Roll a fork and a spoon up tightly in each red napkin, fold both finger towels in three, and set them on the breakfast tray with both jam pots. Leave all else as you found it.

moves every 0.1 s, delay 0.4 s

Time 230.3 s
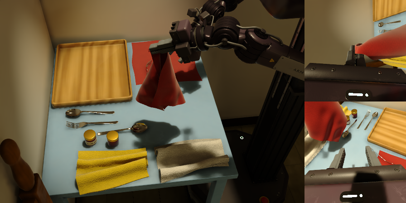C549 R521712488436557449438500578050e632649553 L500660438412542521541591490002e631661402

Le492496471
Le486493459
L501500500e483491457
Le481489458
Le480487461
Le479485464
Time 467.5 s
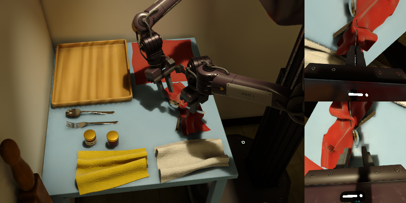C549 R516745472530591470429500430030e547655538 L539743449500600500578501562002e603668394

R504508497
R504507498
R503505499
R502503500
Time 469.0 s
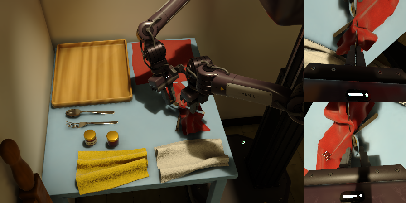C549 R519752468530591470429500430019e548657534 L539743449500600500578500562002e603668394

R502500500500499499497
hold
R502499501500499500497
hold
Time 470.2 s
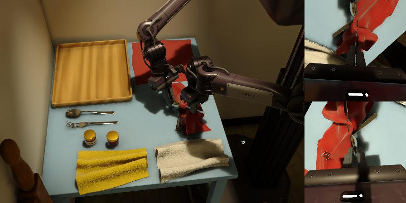C549 R519752468529591469428500430010e548657534 L539743450500600500578500562002e603668395

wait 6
L500499499500500500509
hold
R503499501
hold
hold
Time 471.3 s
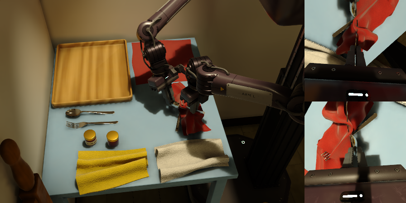C549 R519752468529591469428500430009e548657534 L539743450500600500578500562002e603668395

hold
R502500501500499500497
L500499499500500501509
hold
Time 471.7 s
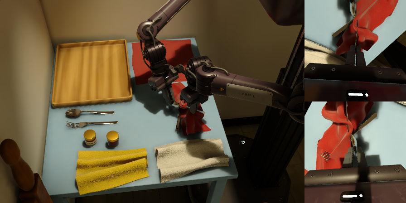C549 R519752468529591470428500431009e548657534 L539743450501600500578499562003e603668395

R501499499500499500497
hold
R501500500
hold
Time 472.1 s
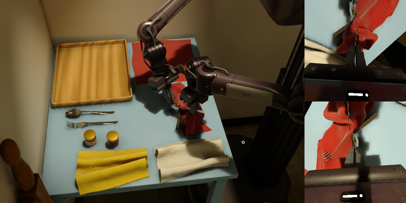C549 R519752468529591470428500431004e548657534 L539743449500600500578500563003e603668395

hold
R501499500
hold
R500499500
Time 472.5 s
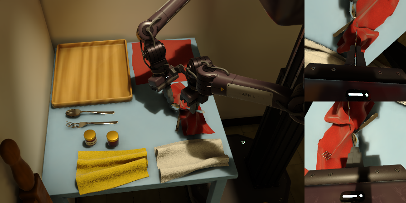C549 R519752468530591470429500430000e548657534 L538743449500600500578500562003e603668395

R499499502
R497499504
R496499507
R495499508
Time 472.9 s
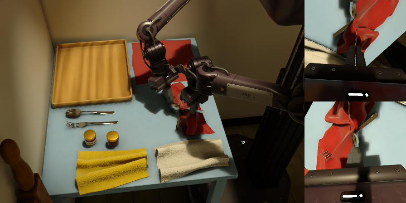C549 R519752468530591470429500430000e548657534 L538743449500600500578500562003e603668395

R494499508
R494498508
R494498508
R495499508
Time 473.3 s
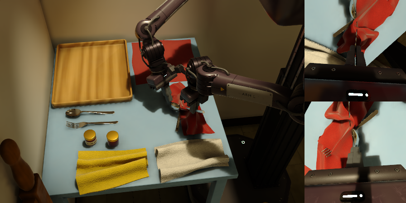C549 R518751470530591470429500430000e547656535 L538743449500600500578500562003e603668395

R495499509
R494499509
R494499508
R494499508
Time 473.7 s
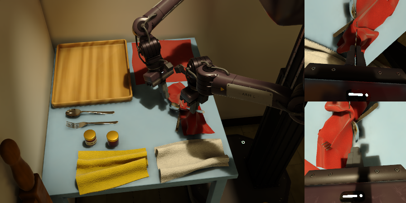C549 R515751474530591470429500430000e546655536 L538743449500600500578500562003e603668395

R494498508
R496498507
R497499506
R498499504
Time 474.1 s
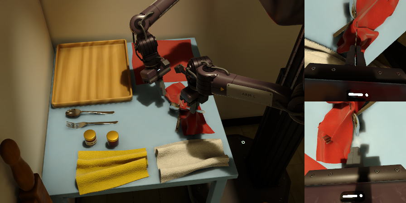C549 R512751477530591470429500430000e545654536 L539743449500600500578500562003e603668395

hold
hold
hold
hold
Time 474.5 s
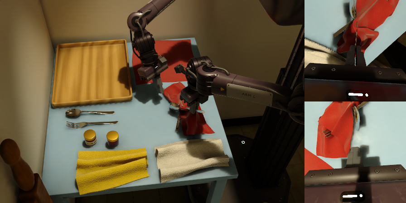C549 R509751481530591470429500430000e543653537 L538743449500600500578500562003e603668395

hold
R502499500
hold
R501499501
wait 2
R500498499501499501510 L498500500501497499500
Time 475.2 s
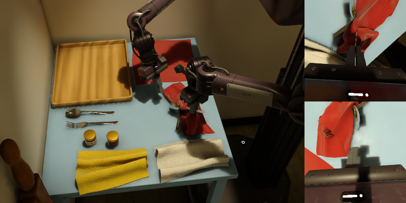C549 R509751481530591470429500430000e543653537 L538743449500600500578500562003e603668395

R498496498501498502512 L496500501502493498500
R496493498501497502500 L494501502503490497500
R495492499502496503521 L493503503504489496500
R494491498503496503500 L492505503505489495500
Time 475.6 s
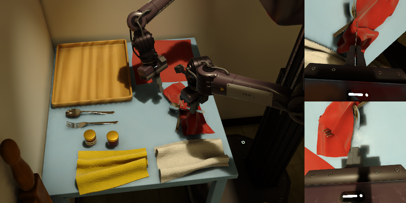C549 R509751481530591470429500430000e543653537 L538743449500600501578500563003e603668395

R494492498503496503508 L492506503506490495500
R494491497503495503500 L493507502506491495500
R494491498503495503509 L495508502506493495500
R494491497502495503500 L495510501507494495500
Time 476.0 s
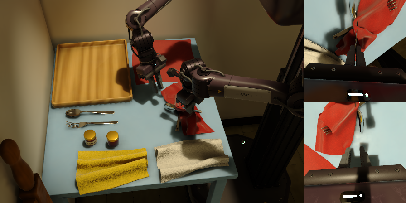C549 R507748481527593474432499426021e542652537 L535744451505600506567492574003e604669401

R494491498502495503508 L495512501507495495500
R494491498503496503500 L496513502507496495500
R495492498503496503504 L497514502508496495500
R496493498502496502500 L498513501507498497500
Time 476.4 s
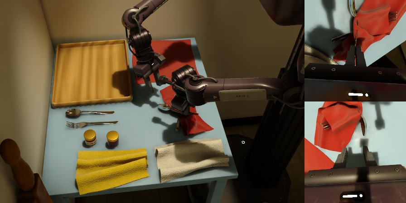C549 R504745480525594479437500422038e540650536 L532747452511598515558481580003e602669410

R497495499501497501500 L499509501505499498500
R499497499501499501500 L500504500
hold
L501500499500500500500
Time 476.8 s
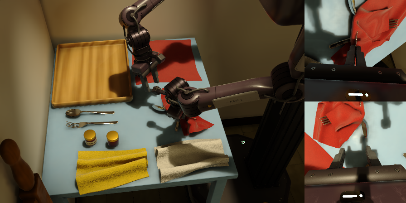C549 R501741479522596484442500418050e538649535 L530753452518594528550467580003e596669414

hold
hold
L501499500500500500517
R501499500
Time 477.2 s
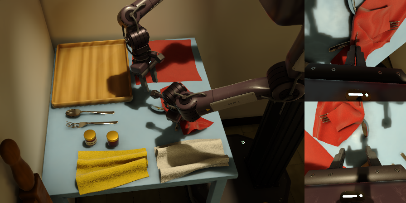C549 R500740479521597486445500417050e537648534 L530756453519593532549463579003e594669415

hold
hold
hold
hold
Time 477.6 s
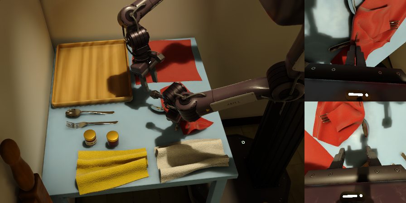C549 R500740479521597486444500417050e537648534 L530756453519593532549462579003e594669415

hold
hold
R502500498500499501500 L501493498498500501500
R503501496500498501500 L501485497496501502503
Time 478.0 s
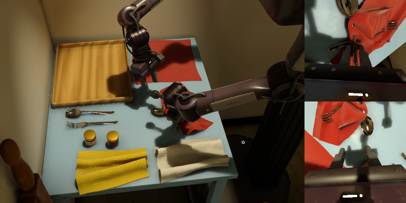C549 R500740479521597486444500417050e537648534 L530756453519593532549462579020e594669415

R503502494501497501500 L502480495495503504500
R503503492501497502500 L502479494494505504500
R504503490501496502500 L503485492493506504500
R504503491501496502500 L504493492493507505500
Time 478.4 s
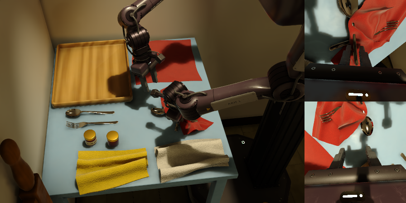C549 R500741478521597486445500416050e537648534 L529754452519593530549464580020e595669415

R503503491501496503500 L506498491494508505500
R504503490501496503500 L508500491495509505503
R505503490501496502500 L511500491495510505500
R504503491501496502500 L513499491495512505500
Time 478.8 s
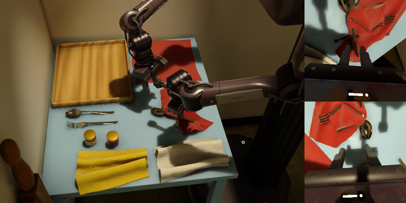C549 R501742475520597489450500413050e537648532 L530746449514597520557476578023e599669414

R503503491501496502500 L515499492496513505500
R503503491501496502500 L517500491496513505503
R503503492501496502500 L519500491496514505500
R504503492501497502500 L520500491497514504500
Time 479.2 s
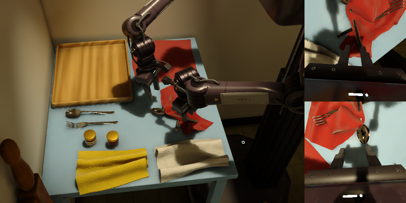C549 R502744471517598491455500411050e537649529 L534746446509599510570487571026e603669405

R503502493501497502500 L518500493498512503500
R502501496 L514500495498510502500
R501500498500499501500
L502500500
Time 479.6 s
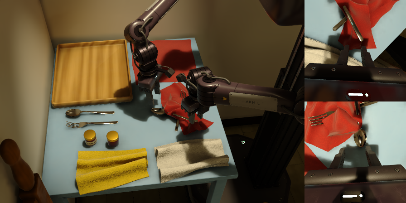C549 R503746467514599494461500408050e537649526 L541746442502600503584497555029e606668393

L501500501500500500500
hold
L501499500
R502500500 L501499500500501500500
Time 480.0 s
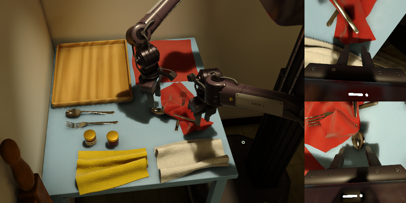C549 R504746465513599495463500407050e537649524 L546746440500600500589500545029e607665385

R503503498501500502500 L503501503500504500500
R505506496502500504500 L505502506500509501503
R507508494502501506500 L507504508500513501500
R508510493503501508497 L507505509500516500500
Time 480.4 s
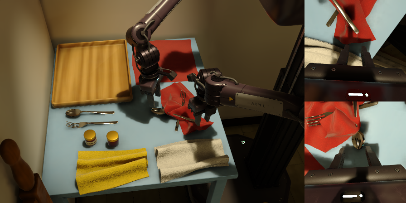C549 R504746465513599495463500407050e537650524 L546746440500600500589500545029e607665385

R507511495503500507500 L508507509500515500500
R505510496502500505500 L507508508500513500500
R503510498501500502497 L506509506500510500500
R502509500500500501500 L504510505500506500500
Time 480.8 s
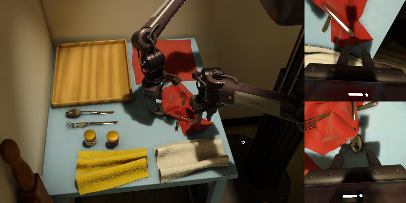C549 R506750463506600498462500407050e539651524 L548748442500600500595500530031e604665383

R501508501 L502511503500503500500
R502507500 L502512503
R502506500 L501512502
R501506500 L501512501
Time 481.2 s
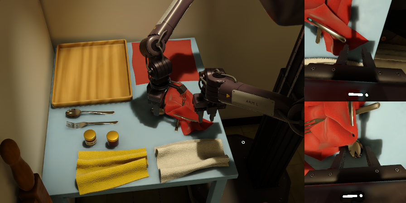C549 R507755461500600501462501407047e541653522 L550752445500600500599500513032e599664382

R500505500 L501511501
R501503501 L501508501
L501504500
hold
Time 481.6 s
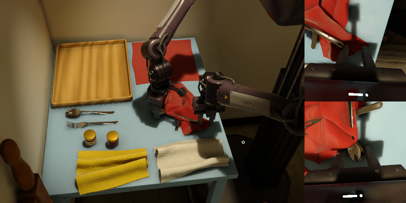C549 R508758461500600500462500407047e541653521 L551757446500600500599500511032e596664382

hold
hold
R500499500
R499499501
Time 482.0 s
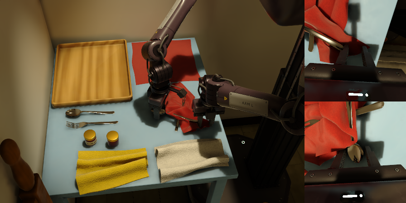C549 R508759461500600500462500407047e541653520 L551760447500600500599500511032e595664382

hold
hold
hold
hold
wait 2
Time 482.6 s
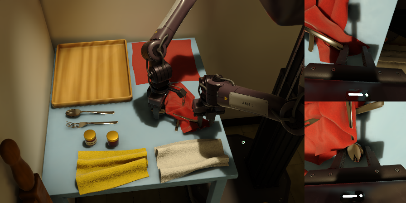C549 R507759461500600500462500407047e541653520 L551760447499600500599501511032e595664382

hold
hold
hold
hold
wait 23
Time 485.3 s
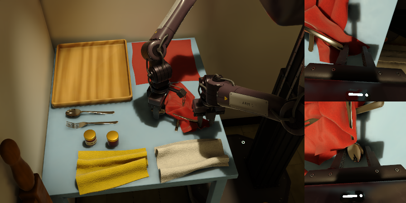C549 R507759461500600500462500407047e541653520 L551760447499600500599501511032e595664382

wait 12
R501500500500500500496 L501502500500500500496
hold
hold
hold
L502502500500500499496
R501499501500500500496
L503502499500500499496
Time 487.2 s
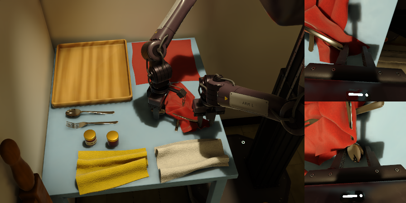C549 R507759461500600500462500407047e541653520 L551760447499600500599501511032e595664382

R501499501500500500496
L503502500500500499496
hold
R500500500500500500496 L503502500500500499496
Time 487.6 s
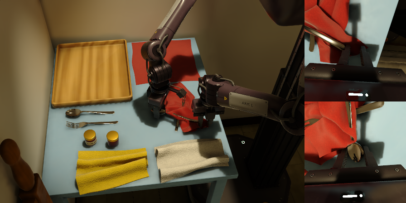C549 R507759461500600500462500407039e541653520 L550760447499600500599501512021e595664382

hold
R501499500500500500496 L503502499500500499497
hold
R501499500500500500496 L504502500500500500497
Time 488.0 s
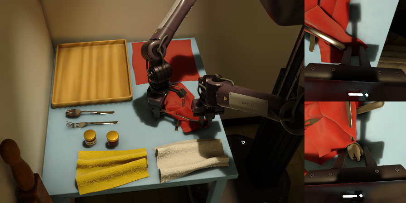C549 R507759462500600500462500407036e541653520 L550760447499600500599501512013e595664382

hold
R501499500500500501496 L503502499500501499497
hold
R501500501500500500496
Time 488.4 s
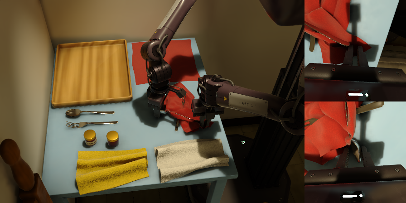C549 R507759461500600501462501407026e541653519 L550760447499600501599501512004e595664382

hold
R501499500500500500496
R501499500
R501500501500500500496
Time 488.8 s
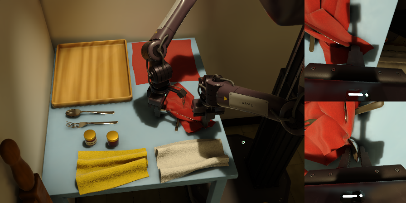C549 R507759461499600501462500407022e541653520 L550760447499600501599501511000e595664382

R501499500 L501500500500500500500
hold
L501500500
R501499500500500500497
